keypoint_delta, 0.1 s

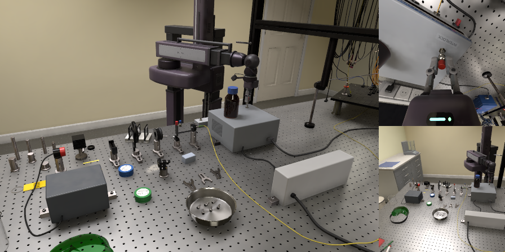R 311 447 1354, 0 100 0, 58 1 82, 14. Camera 630, 1 41 91, 100 -1 0

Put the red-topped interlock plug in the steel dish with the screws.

R502478499507500512492500489
